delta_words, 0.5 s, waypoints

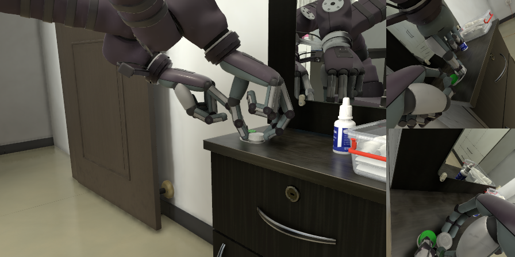R 109 148 624, 1 100 3, 99 -1 -12, 23, tips 16 22 139, 24 61 140, 6 60 140, -9 33 65, -22 32 58. L 20 165 688, 26 96 -6, -95 27 16, 0, tips 35 -89 105, 30 -119 139, 5 -31 67, -9 -29 61, -21 -31 56. Camera 789, -1 21 98, 100 4 0

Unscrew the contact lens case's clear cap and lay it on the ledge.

R down 1 ccw 42 close 15t499510498i499494498m500497499r500502494l500501496 L left 8 down 22 away 1 tipaway 1 tipleft 5t500500500i496530507m500500500r500500500l500500500
